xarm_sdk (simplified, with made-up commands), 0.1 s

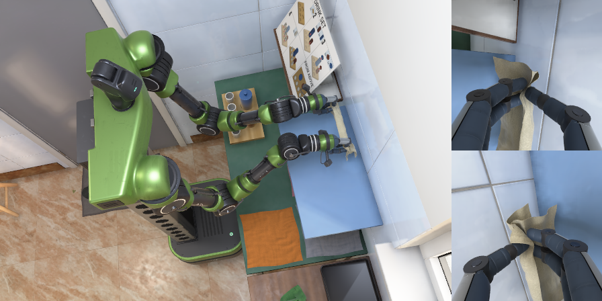R 706 -94 468, 74 3 -68, -67 12 -73, 0, tips 0 -5 141, 12 8 145, -12 7 145. L 706 83 468, 72 15 -67, 68 -1 73, 0, tips 0 6 141, 12 -8 145, -12 -9 144. Base. Camera 350 -612 1825, -6 40 -91, 98 -16 -13
right.set_servo_cartesian([706.3, -94.0, 467.7, -132.8, 6.0, -93.4])
right.set_gripper_position(0)
right.move_thumb(0.0, -5.2, 141.2)
right.move_index(11.5, 8.3, 145.2)
right.move_middle(-11.5, 7.0, 144.9)
left.set_servo_cartesian([706.4, 83.0, 467.8, 132.6, -6.1, 96.0])
left.set_gripper_position(0)
left.move_thumb(0.0, 6.0, 141.5)
left.move_index(11.5, -8.0, 145.4)
left.move_middle(-11.5, -8.8, 144.5)
base.move(0.0, 0.0, 0.0)

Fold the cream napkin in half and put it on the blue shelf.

right.set_servo_cartesian([737.2, -93.6, 457.0, -129.9, 6.8, -93.1])
right.move_thumb(0.0, 10.5, 133.0)
right.move_index(11.5, -8.7, 137.0)
right.move_middle(-11.5, -8.0, 137.6)
left.set_servo_cartesian([737.3, 83.4, 457.1, 130.2, -6.9, 95.9])
left.move_thumb(0.0, -10.0, 133.0)
left.move_index(11.5, 8.8, 136.7)
left.move_middle(-11.5, 5.7, 137.6)
base.move(0.1, 0.0, 0.0)
